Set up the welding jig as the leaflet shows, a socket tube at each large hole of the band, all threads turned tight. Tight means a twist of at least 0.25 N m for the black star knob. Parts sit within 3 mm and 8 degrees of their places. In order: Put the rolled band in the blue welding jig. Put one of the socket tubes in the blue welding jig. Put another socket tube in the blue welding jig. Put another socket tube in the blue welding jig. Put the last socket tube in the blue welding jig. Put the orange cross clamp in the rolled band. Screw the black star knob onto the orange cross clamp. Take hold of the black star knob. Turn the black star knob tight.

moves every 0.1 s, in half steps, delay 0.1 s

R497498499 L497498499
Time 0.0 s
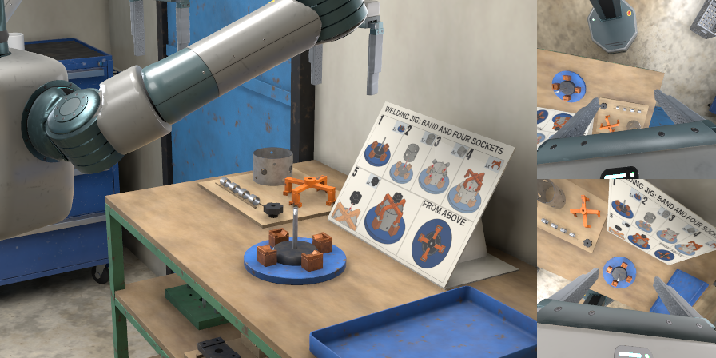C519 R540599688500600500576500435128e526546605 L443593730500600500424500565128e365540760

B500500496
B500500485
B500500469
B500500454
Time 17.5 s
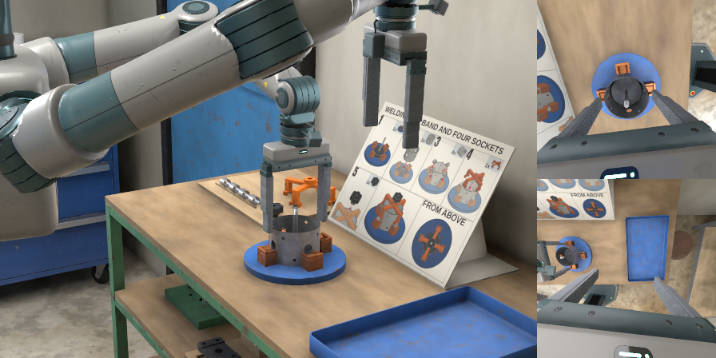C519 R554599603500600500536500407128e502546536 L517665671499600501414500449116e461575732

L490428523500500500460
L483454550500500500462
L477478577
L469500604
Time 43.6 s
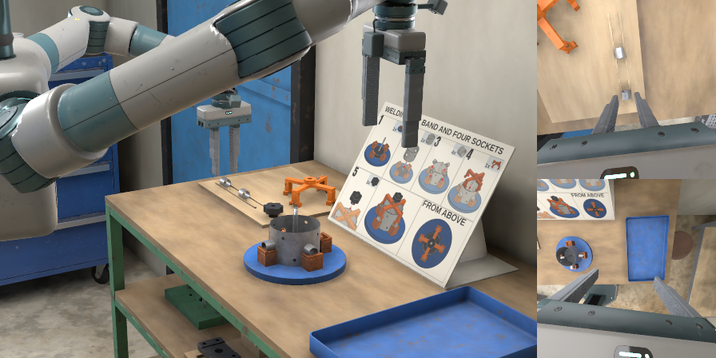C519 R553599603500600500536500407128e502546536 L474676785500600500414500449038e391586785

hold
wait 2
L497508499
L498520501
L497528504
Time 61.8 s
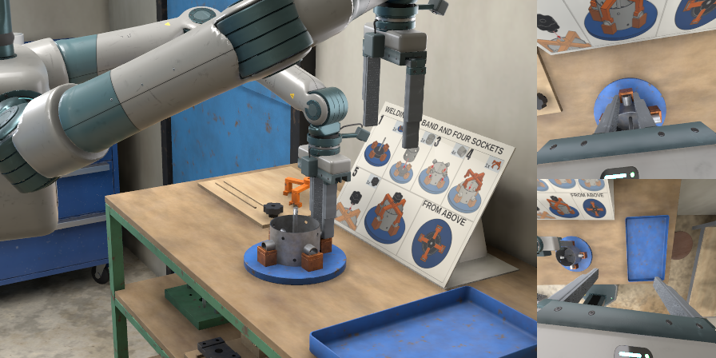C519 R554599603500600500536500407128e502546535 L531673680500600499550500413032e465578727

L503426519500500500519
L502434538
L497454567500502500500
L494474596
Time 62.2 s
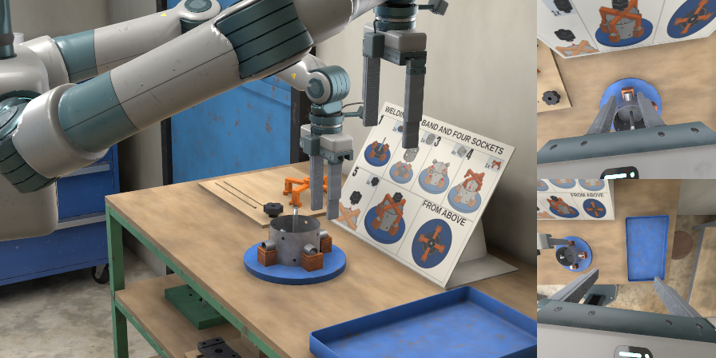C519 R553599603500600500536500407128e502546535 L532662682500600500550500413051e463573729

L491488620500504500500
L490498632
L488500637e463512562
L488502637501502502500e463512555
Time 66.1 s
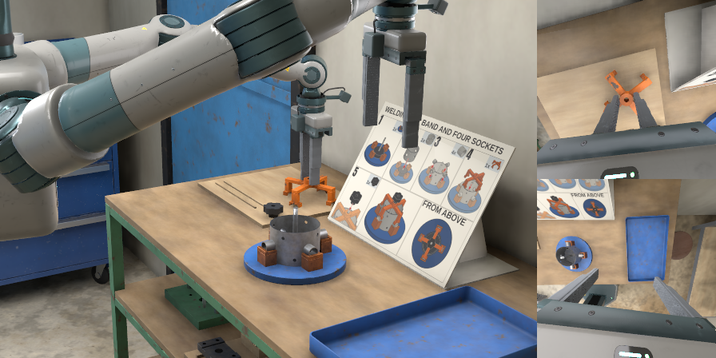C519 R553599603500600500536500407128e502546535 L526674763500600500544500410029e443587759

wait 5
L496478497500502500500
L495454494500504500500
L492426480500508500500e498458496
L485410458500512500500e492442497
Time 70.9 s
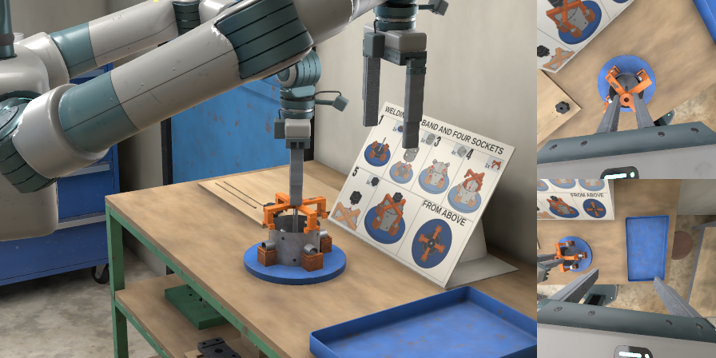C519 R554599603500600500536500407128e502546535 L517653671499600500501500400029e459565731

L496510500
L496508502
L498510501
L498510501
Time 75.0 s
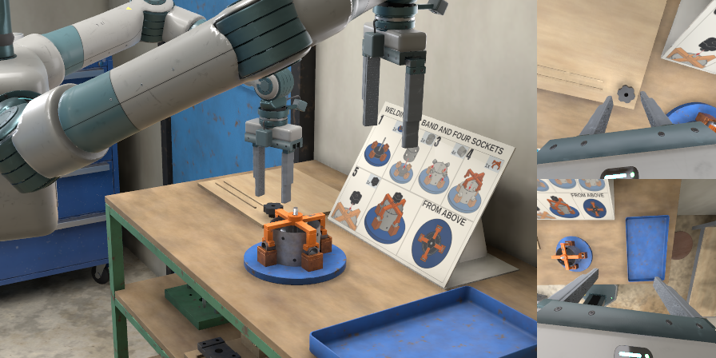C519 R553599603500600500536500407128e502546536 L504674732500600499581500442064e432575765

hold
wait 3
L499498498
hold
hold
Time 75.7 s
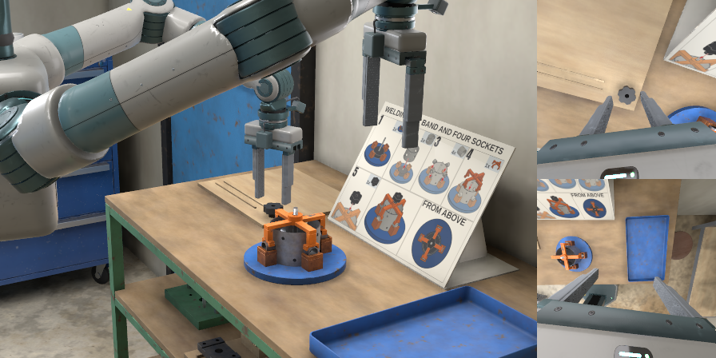C519 R553599603500600500536500407128e502546536 L504675733500600499582500443064e432575766

L499498498
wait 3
L497510499
L498522501
L498532501
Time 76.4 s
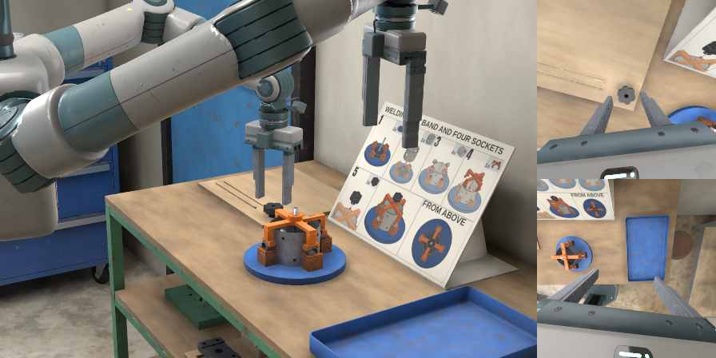C519 R553599603500600500536500407128e502546536 L505675732500600499582500443064e432575765

L498534501
L498526501
hold
L497506499
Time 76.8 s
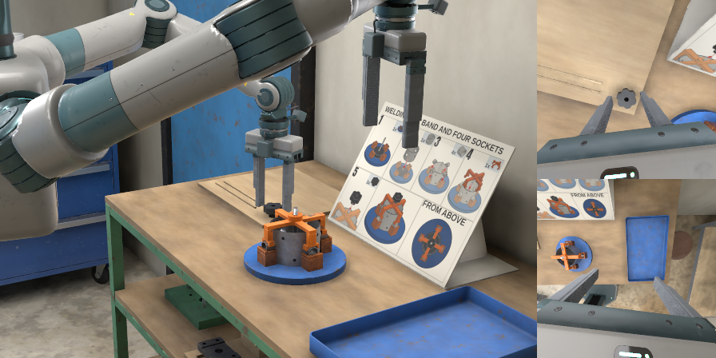C519 R553599603500600500536500407128e502546536 L505680733500600499582500443064e433578765

Le508498494
L497500499
L499498498500500500460
L500496500500500500460
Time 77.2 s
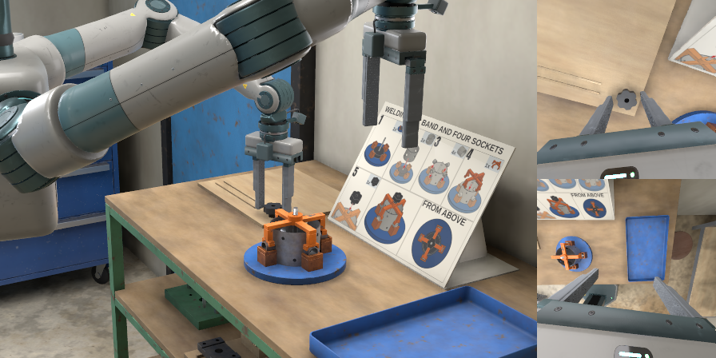C519 R553599603500600500536500407128e502546536 L505682733500600499582500443064e434578765

L500498500500500500460
L498498501502500499490
L497498499502500499490
L497498499500500500490
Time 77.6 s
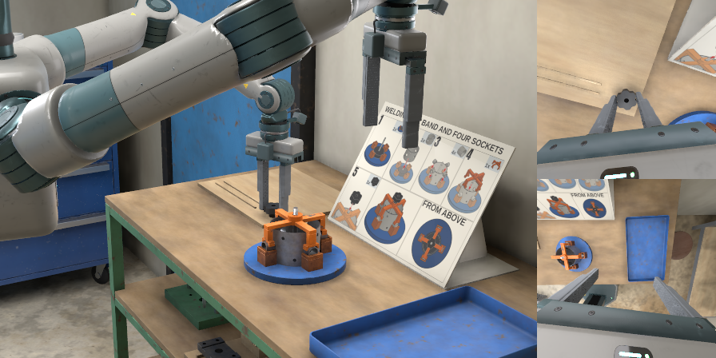C519 R553599603500600500536500407128e502546536 L505681733500600499582500443044e434578765

hold
hold
hold
hold
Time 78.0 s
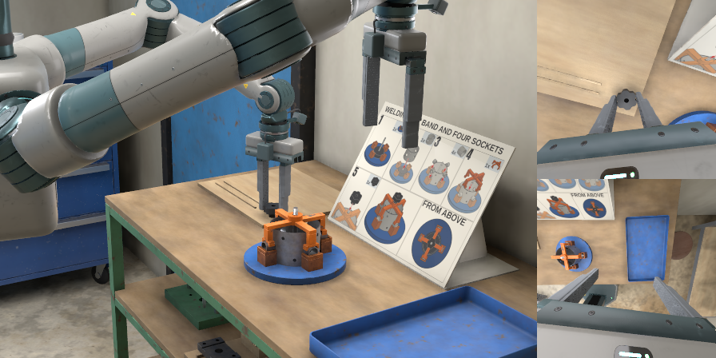C519 R553599603500600500536500407128e502546536 L505681733499600499582500443044e434578765

hold
L497480499502496499500
L498460496502492499500
L501434484500484500500
L503418467500476500500
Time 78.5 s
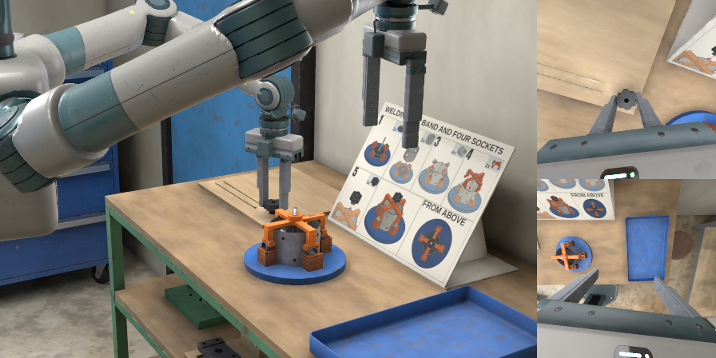C519 R553599603500600500536500407128e502546535 L505678732500600500584500445044e434576765

L509416439500470500500
L514420414500468500500
L517434394500468500500
L519444382500466500500e553458434
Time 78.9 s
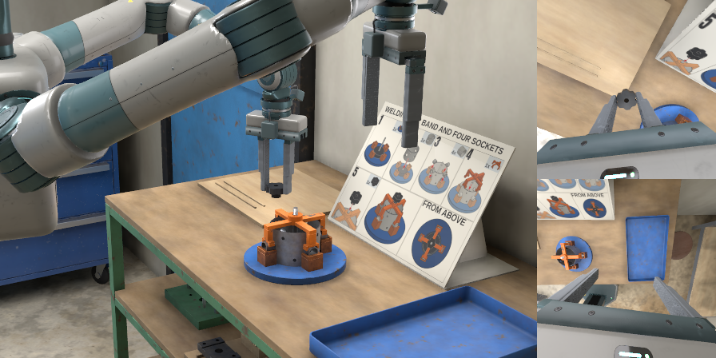C519 R553599603500600500536500407128e502546535 L507665722500600500592500460044e435569761

L519452377500466500500e557460427
L518456375498466501500e558464422
L518456375498466501500
L518456375498466501500
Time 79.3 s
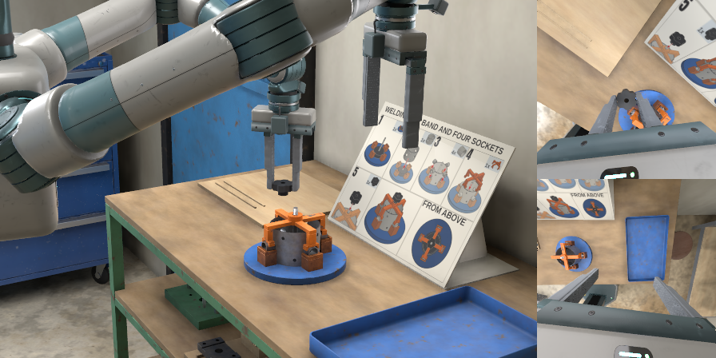C519 R553599603500600500536500407128e502546536 L511657702500600500598500479044e444561750

L520456374500466500500
L520458379499468498500
L517470390499468498500
L513482408499468498500
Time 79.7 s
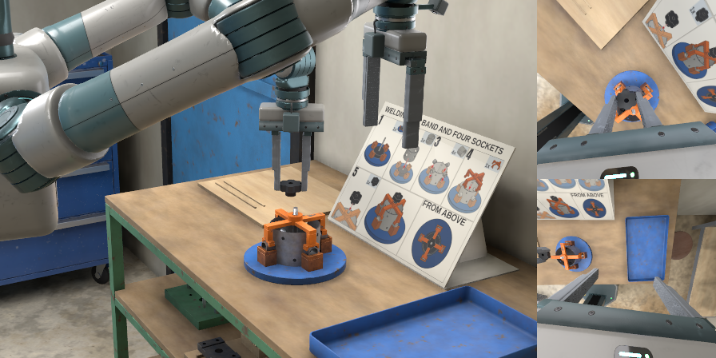C519 R554599603500600500536500407128e502546536 L515651682500600500600500498044e452556736

L509498435500476500500
L504512460500484500500
L501514481
hold
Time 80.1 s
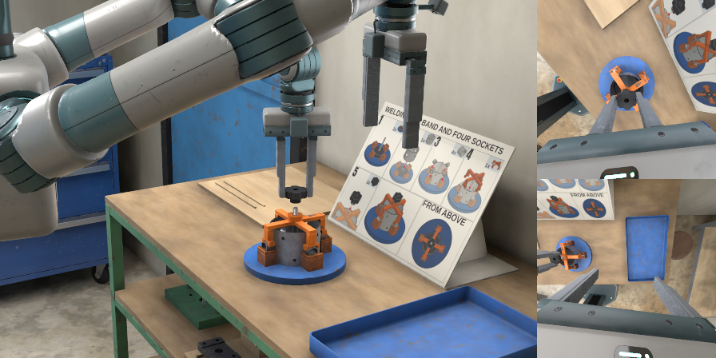C519 R553599603500600500536500407128e502546536 L517650672500600500599500510044e457554726

L497502499
hold
hold
hold
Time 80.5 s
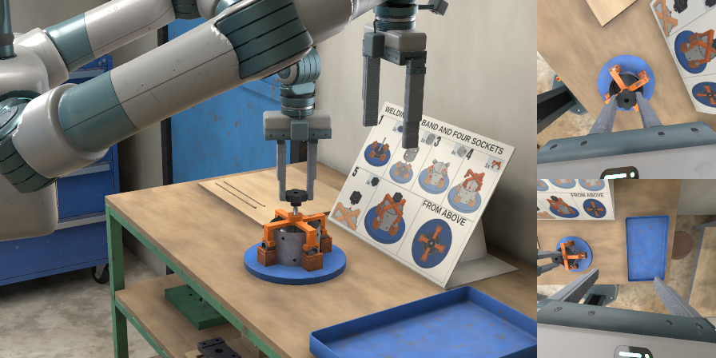C519 R553599603500600500536500407128e502546536 L517651671500600500599500512044e458555726

hold
hold
L497498504
hold
hold
L496498502
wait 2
L496500502
hold
L496504502
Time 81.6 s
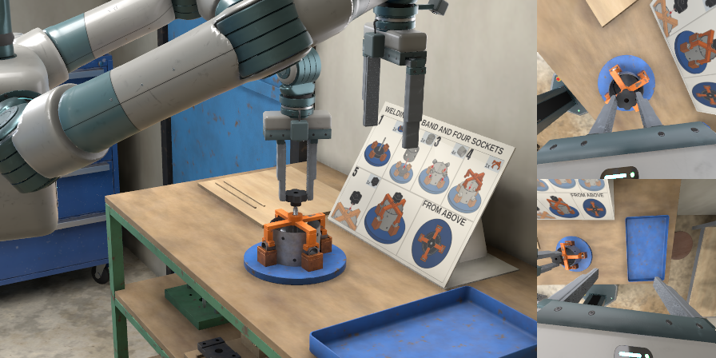C519 R553599603500600500536500407128e502546536 L517652671500600500599500512044e458555726

L496508502
L496512502
L496514502
L498514501
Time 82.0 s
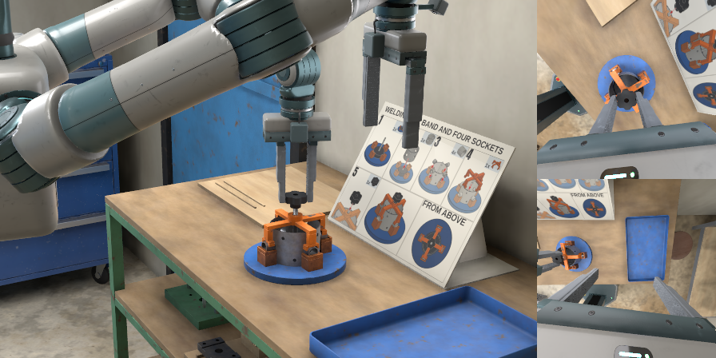C519 R553599603500600500536500407128e502546536 L517653671500600500599500512044e458555726

L498512501
L498508501
hold
hold
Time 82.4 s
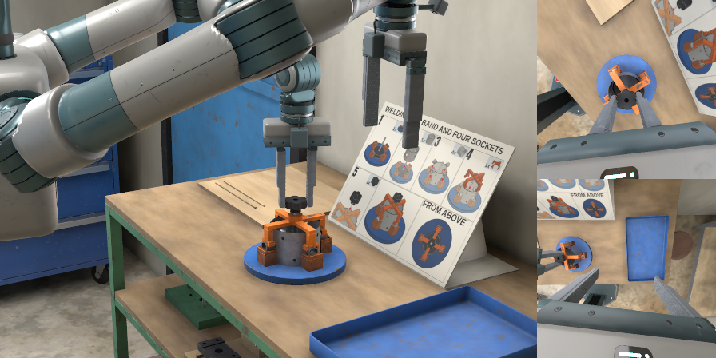C519 R553599603500600500536500407128e502546536 L517655671500600500599500512044e459557726

L496500502499544498500
L496500502500588500500
L496500502500624500500
L496500502500636500500
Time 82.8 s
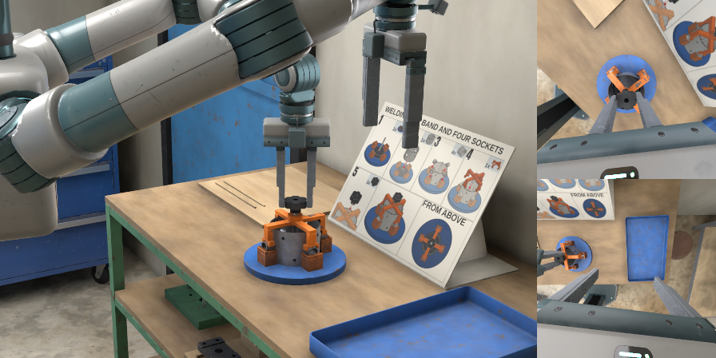C519 R553599603500600500536500407128e502546536 L517655671500600500600500493044e459558727

L496500502500638500500e506536515
L496500502500640500500
L496500502498640501500
L496500502498640501500
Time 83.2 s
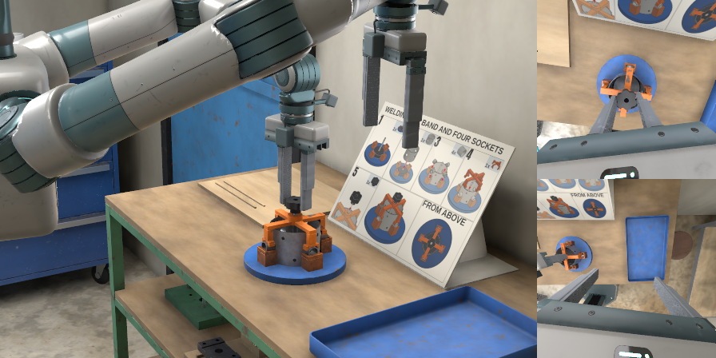C519 R553599603500600500536500407128e502546535 L517655671500600500567500426044e460563730

L496500502498640501500
L496500502500640500500e504528507
L496500502500640500500
L496500502500638500500
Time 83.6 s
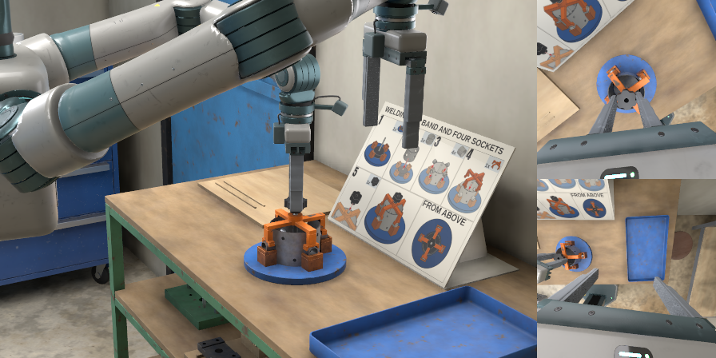C519 R553599603500600500536500407128e502546535 L517655671500600500503500400044e460568732

L496500502500638500500
L496500502500638500500
L496500502500640500500
L496500502500640500500e505524502
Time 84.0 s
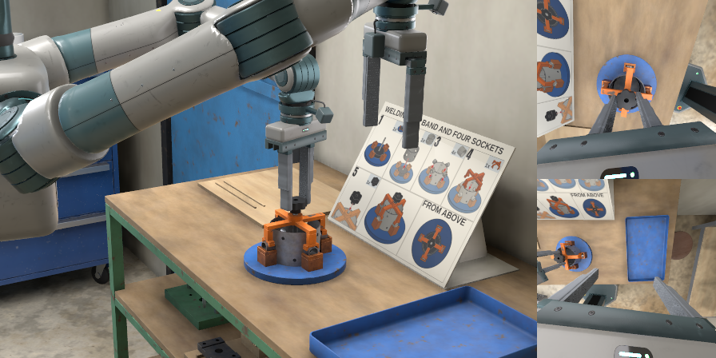C519 R554599603500600500536500407128e502546536 L517655671500600500425500434044e460572734

L496500502501640502500
L496500502501638502500
L496500502500638500500
L496500502500638500500
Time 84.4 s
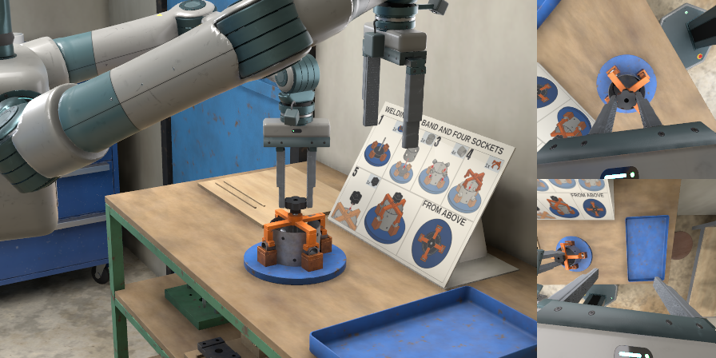C519 R553599603500600500536500407128e502546535 L517655671500600500400500508044e460576734

L496500502500640500500e503518501
L496500502500640500500
L496500502500640500500
L496500502500638500500
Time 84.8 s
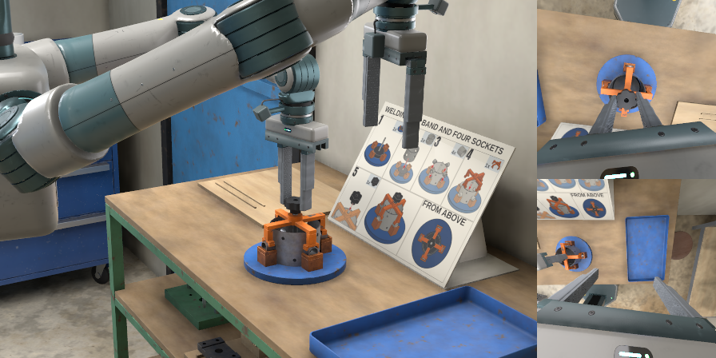C519 R553599603500600500536500407128e502546535 L517656671500600500435500576044e461579735

L496500502500638500500
L496500502500632500500
L496500502500600500500
L496502502500560500512
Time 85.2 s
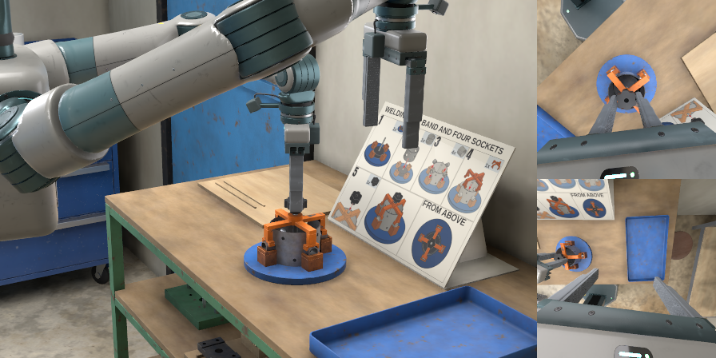C519 R553599603500600500536500407128e502546536 L517656671500600500508500600044e461582736

hold
L496500502
hold
L498496501502494499500e502492495
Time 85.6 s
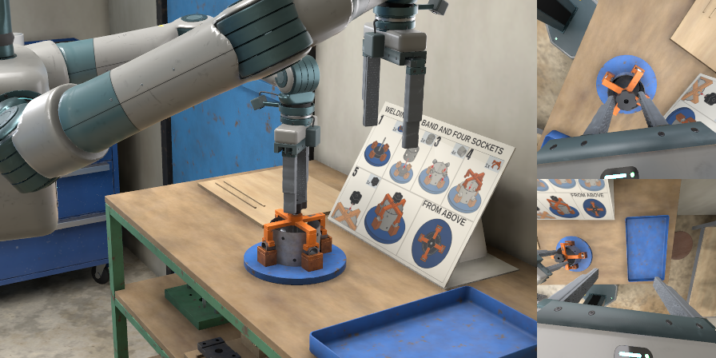C519 R553599603500600500536500407128e502546536 L517656671500600500534500594056e461583736

L498496501502456499500
L498496501500412500500
L497496499500376500500
L496496502500362500500
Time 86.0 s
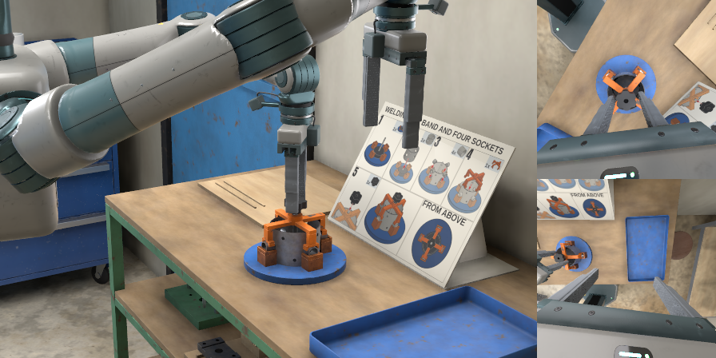C519 R553599603500600500536500407128e502546536 L517656671500600500515500599056e461581735

L496498502500358500500e500486496
L496498502499358498500
L496498502499358498500
L496498500500358500500
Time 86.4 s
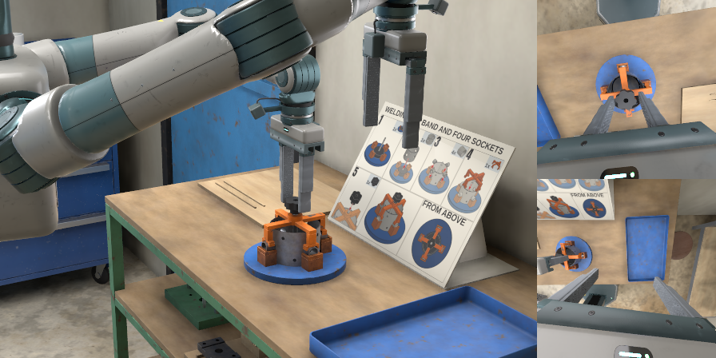C519 R553599603500600500536500407128e502546536 L517656671500600500440500580056e461579735

L496498502500358500500
L498498501500358500500e501484493
L498498501500358500500
L498498501500356500500
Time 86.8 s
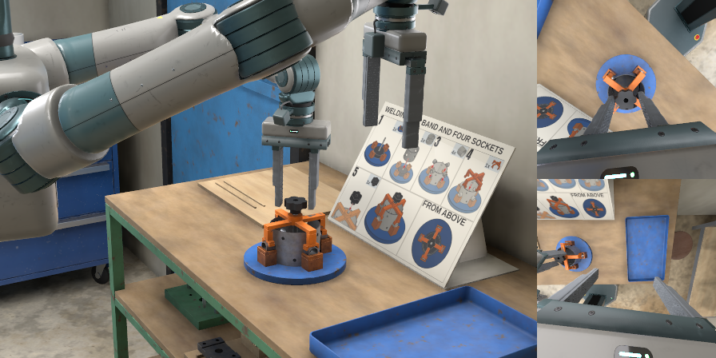C519 R553599603500600500536500407128e502546536 L517656671500600501401500512056e461576734

L496498500500356500500
L498498501501358497500e500478491
L497498499499358498500
L496498500500358500500
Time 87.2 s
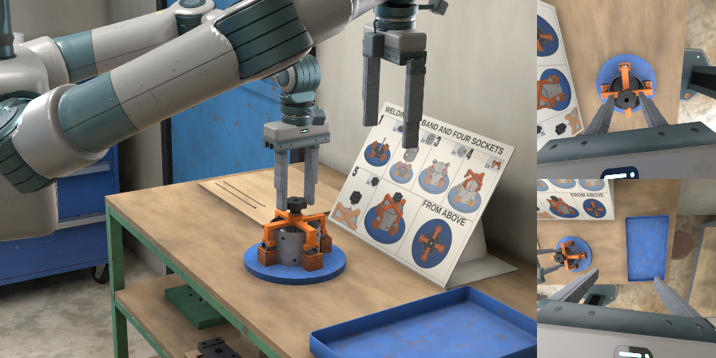C519 R553599603500600500536500407128e502546536 L517656671499600500423500436056e460573733

L496498500500358500500
L496498502500358500500e499476489
L498498501500358500500
L498496501500358500500
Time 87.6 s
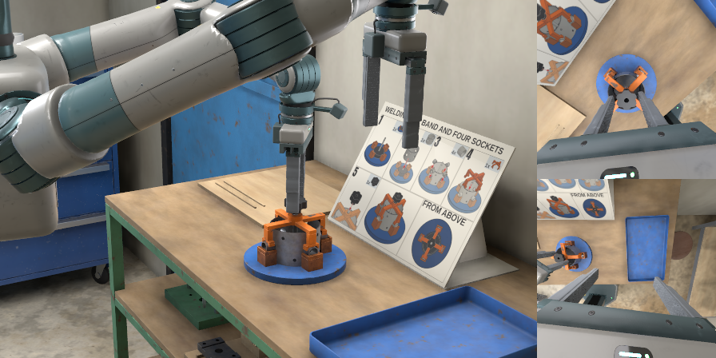C519 R553599603500600500536500407128e502546536 L516656671499600500494500400056e460569732

L498496501500356500500
L496498502502356499500
L496498502502358499500
L496498502500358500500e499468480
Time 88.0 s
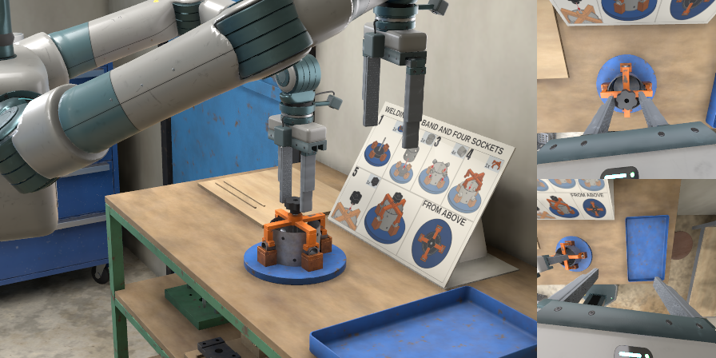C519 R553599603500600500536500407128e502546536 L517656671500600500568500427056e459564730

L498498501500358500500
L498498501500364500500
L498498501500402500500
hold
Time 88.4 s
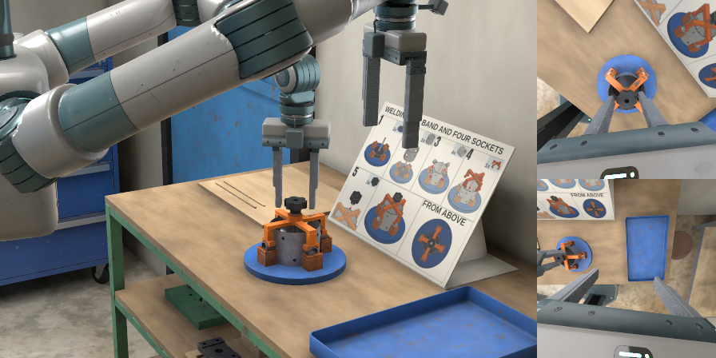C519 R553599603500600500536500407128e502546536 L517656671500600500600500498056e459558727

hold
L496498502
hold
hold
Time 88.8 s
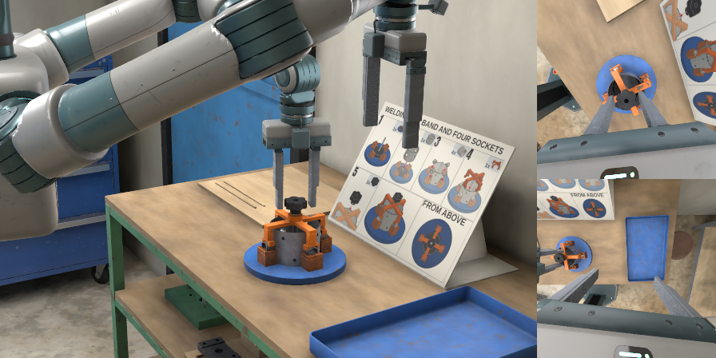C519 R553599603500600500536500407128e502546536 L517656671500600500598500522056e459556726

L496498502500500500460
L498498501500500500460
L496498502500500500460
L496498502500500500490
L496498502500524500490
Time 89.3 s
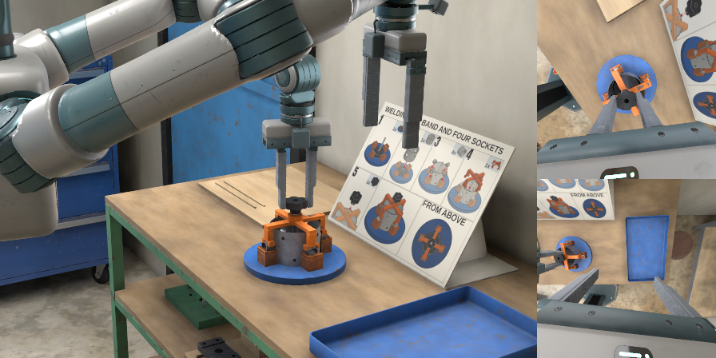C519 R553599603500600500536500407128e502546536 L517656671500600500598500522044e459556726

L496498500500566500490
L496498500500606500500
L496498500500630500500
L496498500500638500500
